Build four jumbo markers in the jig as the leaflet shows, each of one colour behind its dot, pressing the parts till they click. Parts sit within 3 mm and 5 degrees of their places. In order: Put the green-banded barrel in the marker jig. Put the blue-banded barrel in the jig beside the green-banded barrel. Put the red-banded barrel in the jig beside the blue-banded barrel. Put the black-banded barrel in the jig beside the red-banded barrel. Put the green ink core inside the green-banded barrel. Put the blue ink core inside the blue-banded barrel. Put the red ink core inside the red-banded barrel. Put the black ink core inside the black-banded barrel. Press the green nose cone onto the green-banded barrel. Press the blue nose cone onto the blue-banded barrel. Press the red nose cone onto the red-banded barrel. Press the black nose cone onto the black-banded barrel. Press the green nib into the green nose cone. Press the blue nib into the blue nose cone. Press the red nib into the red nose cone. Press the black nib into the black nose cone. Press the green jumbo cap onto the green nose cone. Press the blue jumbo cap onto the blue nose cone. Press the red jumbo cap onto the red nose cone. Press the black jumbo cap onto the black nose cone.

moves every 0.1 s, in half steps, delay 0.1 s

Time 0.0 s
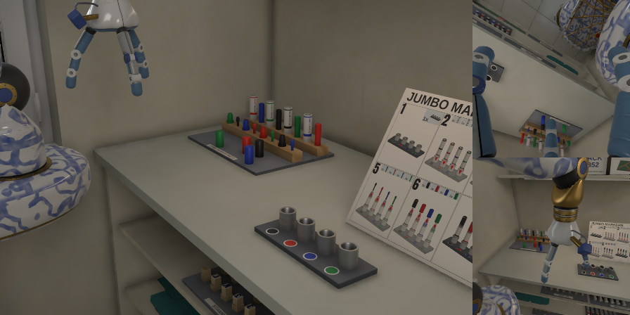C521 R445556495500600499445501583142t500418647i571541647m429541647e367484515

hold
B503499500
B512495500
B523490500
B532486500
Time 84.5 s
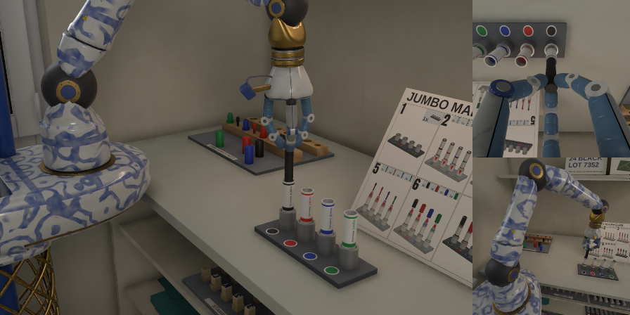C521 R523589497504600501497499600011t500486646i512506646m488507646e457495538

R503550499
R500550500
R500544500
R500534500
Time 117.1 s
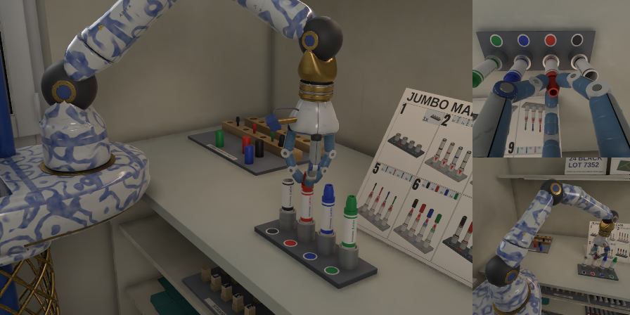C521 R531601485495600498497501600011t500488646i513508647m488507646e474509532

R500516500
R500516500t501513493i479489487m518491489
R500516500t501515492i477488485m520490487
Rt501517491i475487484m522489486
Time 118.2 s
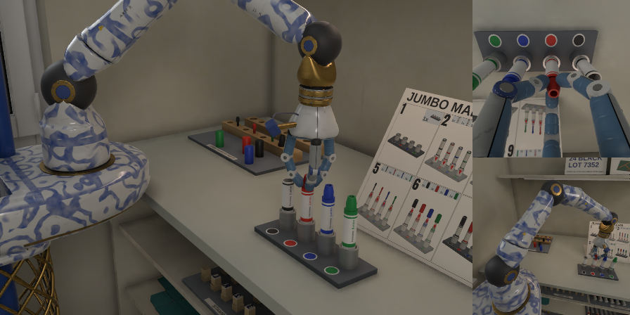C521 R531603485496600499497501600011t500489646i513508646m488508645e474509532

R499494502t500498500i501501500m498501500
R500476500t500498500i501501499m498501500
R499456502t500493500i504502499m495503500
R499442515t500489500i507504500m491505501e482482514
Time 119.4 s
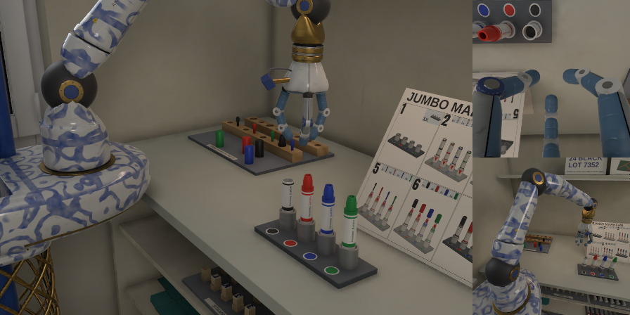C521 R531589515497600498498501600035t500475646i522513647m478513646e462500547

R499518611
R499518611501500498500
R499518613
R499518613e491510547
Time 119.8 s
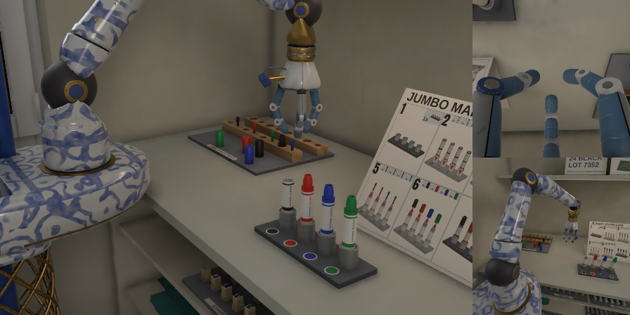C521 R531593539497600499498501600035t500475646i522513647m478513646e459500556

R499518611503500499500e492514547
R498518610
R498518610501500498500
R499520611
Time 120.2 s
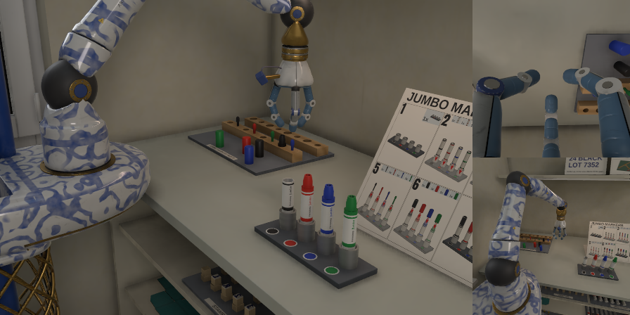C521 R531597563498600499498501600035t500475646i522513647m478513646e457502566

R499520611501500498500
R498522608
R499526608
R500536600e505542549
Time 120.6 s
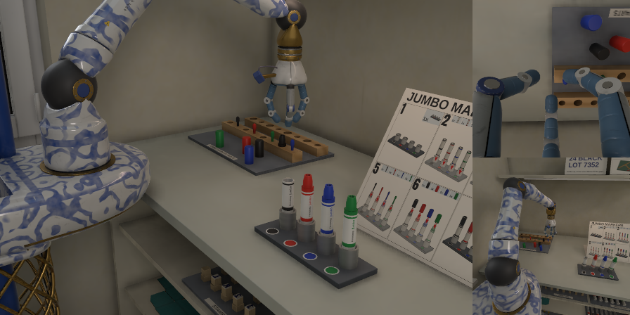C521 R532602590499600499498501600035t500475646i522513647m478513646e458510577

R500546587
R499548557
R499542529
R501522507
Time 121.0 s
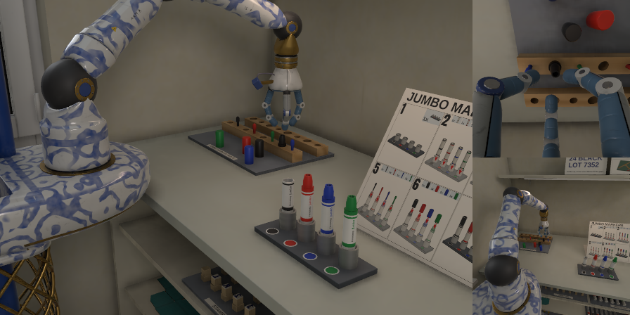C521 R532612606499600499498501600035t500475646i522513647m478513646e460518585

R500508500
hold
hold
R498516499t500502500i497498499m502499500
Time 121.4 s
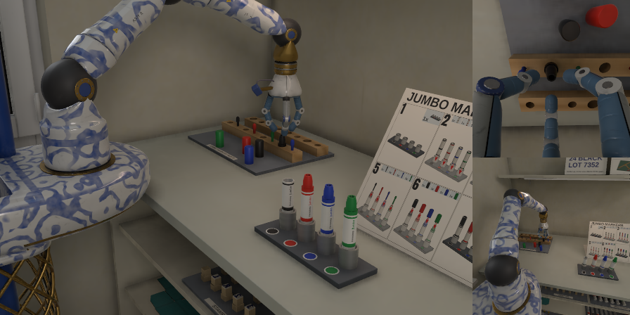C521 R532614606500600500498500600035t500475646i522513647m478513646e460518585

R496532498t500504500i495497499m504498500
R497536496t500504500i495497500
R499526497t500504500i496498500m504498500
R498514499t500504500i496498500m504498500
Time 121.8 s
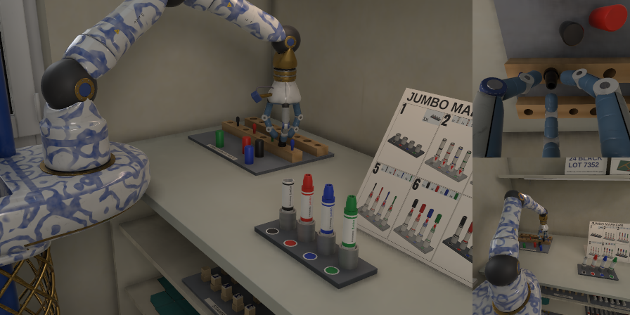C521 R531620606500600500497500600026t500479646i518510647m481511646e461520586

Rt500504500i496498500m504498500
R500500500t500504500i496498500m504497500
Rt500504500i496498500m504497500
Rt500504500i496497500m504497500
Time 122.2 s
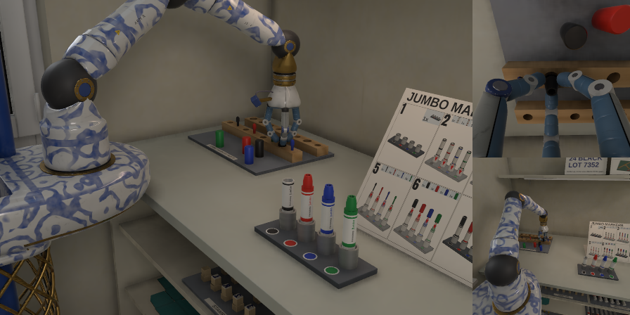C521 R531621606500600500497500600017t500484646i514508647m486509646e461521586

R500496500t500501500i499499500m501499500
R501480498t500507496i490494494m509495494
R500464491t500514492i482490488m518490488
R498456463t500518489i477487483m523487483
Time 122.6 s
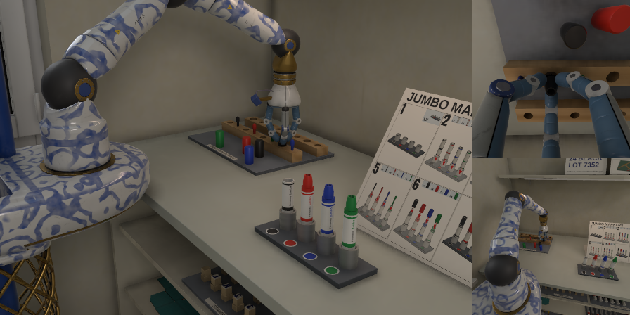C521 R531619606500600500497500600014t500485647i513507647m487508647e461520585

R495458433m522487485
R494466408i479488485e487456463
R494474393t500514492i482490488m518488488e490458457
R494480388500500500500t500516492i480489487m520487487e494462453
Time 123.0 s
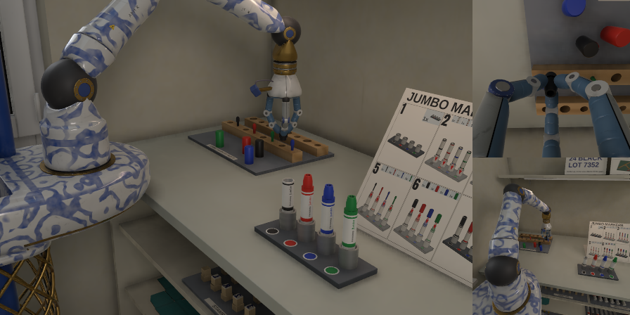C521 R530611593500600500498500600011t500486645i511506645m488508645e458511579

R493480386t500517491i479488486m521486485e495466451
R493480387e497470452
R493478386499500502500e499474453
R493478386t500515492i482490489m519488488
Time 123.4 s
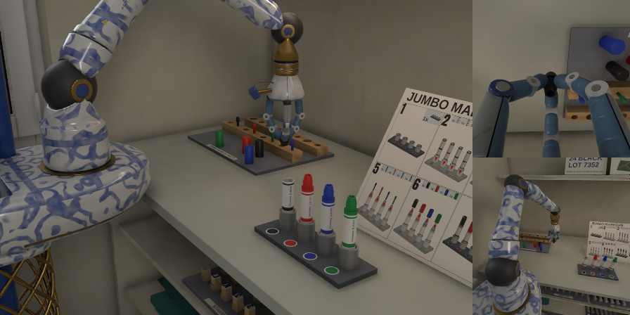C521 R528606566500600501498499600011t500486646i511506645m488507645e457502566

R493480387i482489488m519488487
R493480387t500516491i481489487m520487486
R494480388
R494480388
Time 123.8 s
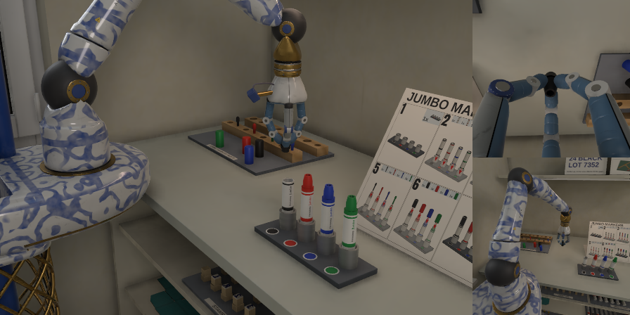C521 R526602545500600501497499600011t500486646i511506645m488507645e457499558

R494478388
R493478386500500500500e510496461
R493480386
R495482391
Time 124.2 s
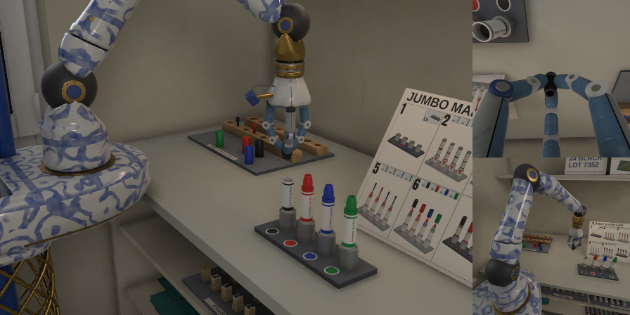C521 R524597517499600501497499600011t500486645i511506645m488507645e459497546

R495486400
R497498425
R496510454
R499510479
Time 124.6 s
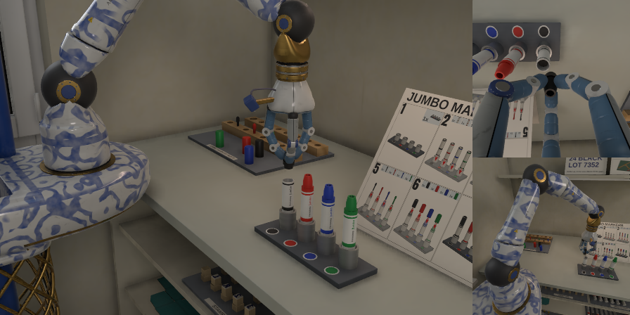C521 R523596499499600501497499600011t500486646i511506645m488507645e462499539

hold
R500500500
hold
R500500500498500499500
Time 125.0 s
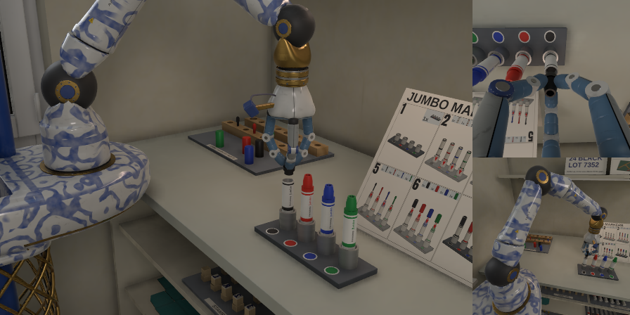C521 R523596497499600501497499600011t500486646i511506645m488507645e462499539

R498504504495500497500
R497508505492500494500
R498512504
R497512501
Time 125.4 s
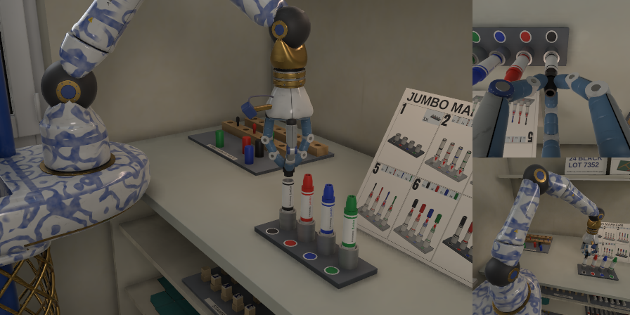C521 R523598498502600497497503600011t500486646i511507645m488507645e461498540

R500514500
R500514500
R500516500
R500518500
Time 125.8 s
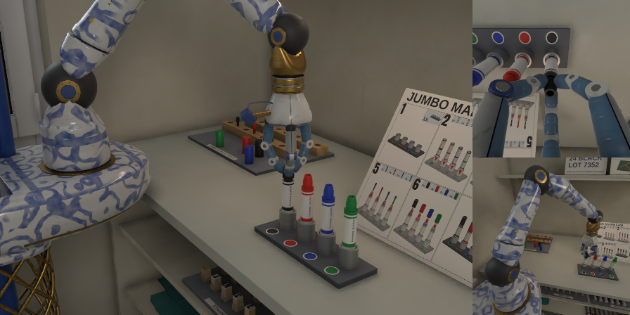C521 R522601498502600497497503600011t500486646i511507645m488507645e462499540

R500516500
R500516500t500517490i481488487m521485485
hold
hold
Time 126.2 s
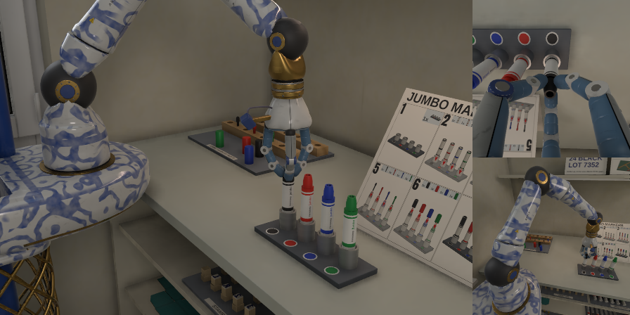C521 R522603498502600497497503600011t500486645i510506645m487507645e463499540

Rt500517491i479488486m522488486
hold
Rt500513494i484491490m517490490
R500510500t500504498i494497497m506496497
R500506500t500499500i501500500m499500500
R500502500t500499500i501500500m499500500
R500494500t500498500i502501500m499501500
R500476500t500498500i502501500m499501500
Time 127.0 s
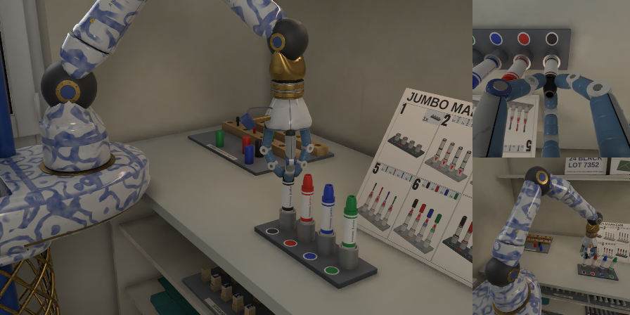C521 R522602498502600497497503600016t500483646i512507645m485508646e462499540

R501458503t500497500i503502500m497501500e487490509
R500442513i502501500
R500438531t500497500i504502500m497502500
R499452557499500502500t500498501i504502501
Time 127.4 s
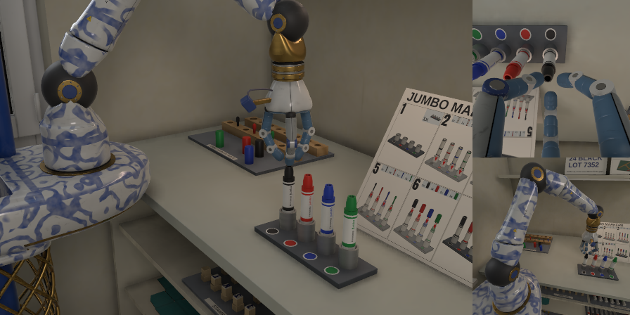C521 R523591501502600497497503600022t500480646i515509645m482509646e457496542

R501472585t500498501m498502501
R501492603i503501501
R498506608502500501500t500499500i502501501
R500514609504500502500
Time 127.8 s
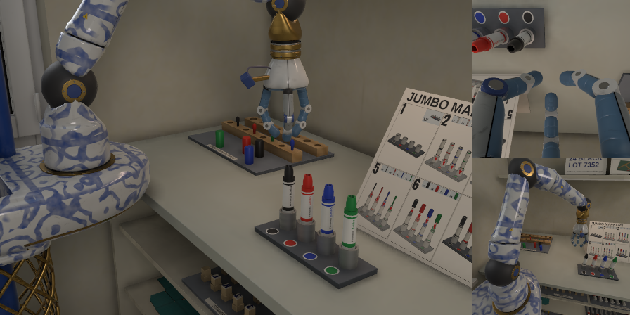C521 R523588521502600496497504600027t500478646i519511646m481511647e451493548

R500516609e494506539
R500518609
R500518609502500501500
R501520607
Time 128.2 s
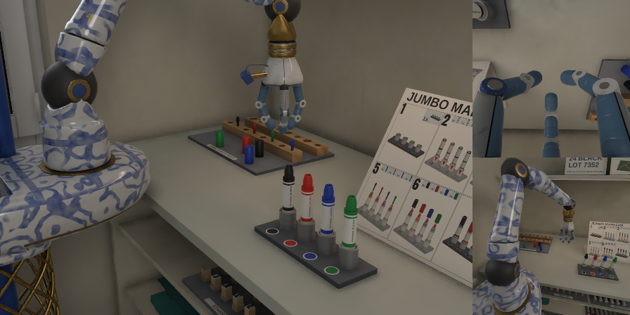C521 R524592544501600497497503600028t500478646i519511647m481511647e450494557

R500520609502500501500
R500518609
R499518606504500502500
R501518607e504524546
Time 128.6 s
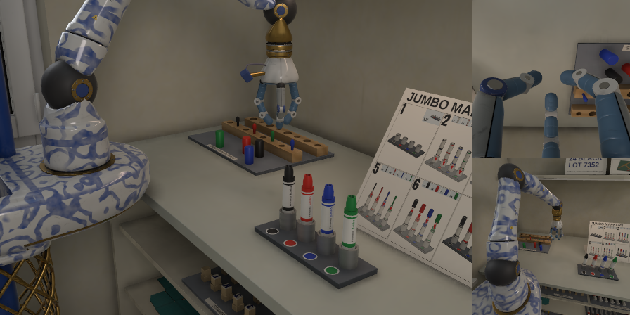C521 R524596568500600498497502600028t500478646i519511647m481511647e450498565

R500518609e504528551
R500518609e505530549
R501520607
R501524607
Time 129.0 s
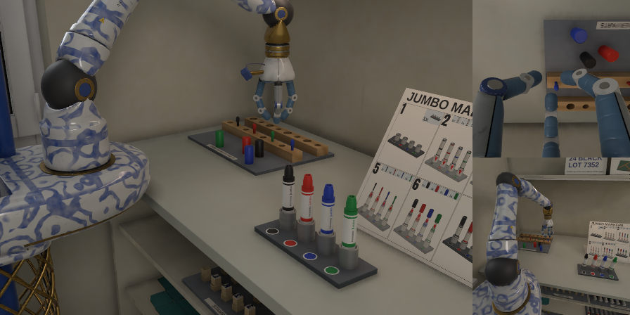C521 R525600591500600499497501600028t500478646i519511647m481511647e452504576

R499528606
R500538596
R500546582
R501546554
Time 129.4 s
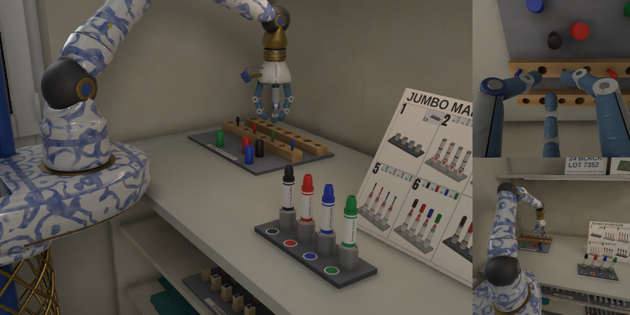C521 R525607610500600499497501600028t500478646i519511647m481511647e454512583

R500540527
R501524507503500499500
hold
R501500498502500501500
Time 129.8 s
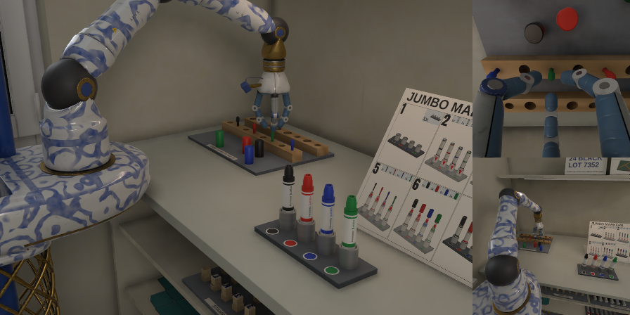C521 R525614616500600500497500600028t500478646i519511647m481511647e456517588

hold
hold
R500512500t500502500i498499500m503499500
R500524500t500504500i496498500m505497500
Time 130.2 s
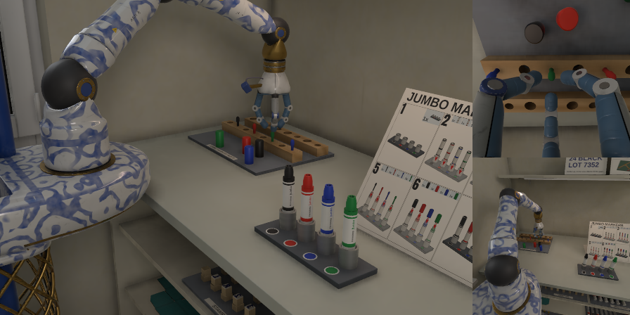C521 R526614616500600500497500600028t500478646i519511647m481511647e456518587

R500526500t500504500i496497500e502514510
R500520500t500504500i495497500m505497500
R500510500t500504500i495497500m505497500
Rt500504500i495498500m505497500
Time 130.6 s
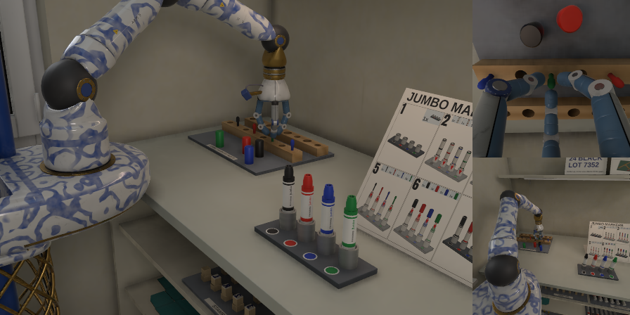C521 R526619616500600500497500600015t500484646i514508647m487508647e457520589

Rt500504501i495497500m505497500
Rt500504501i495497500m505497500
Rt500505500i495497500m505497500
R500496500t500504497i494497496m506497496
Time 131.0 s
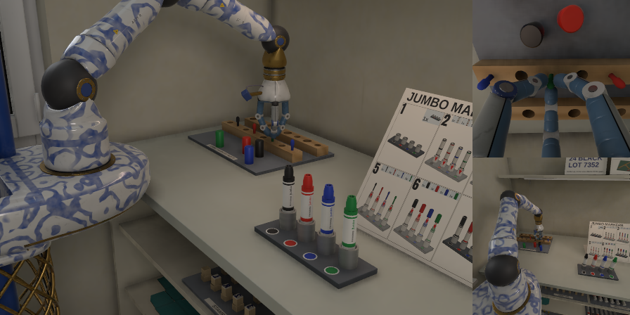C521 R526619615500600500497500600007t500487648i510506648m491505648e457520589

R500480500t500510493i486492490m514492490
R499458497t500516490i479488484m521488484
R502436487t500517491i479488485m521488485
R504424473
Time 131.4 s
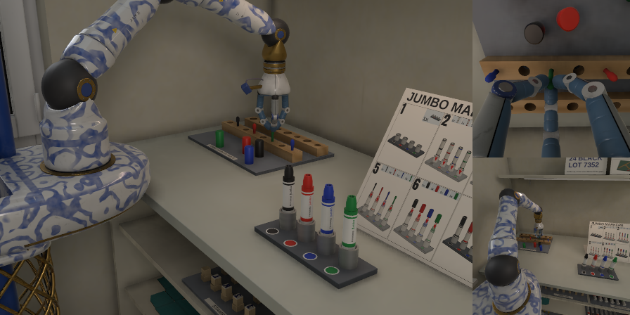C521 R526611615500600500497500600004t500488646i509505646m492504646e455516587

R508426446
R512438421
R513454404e493462459
R516468394e498468459
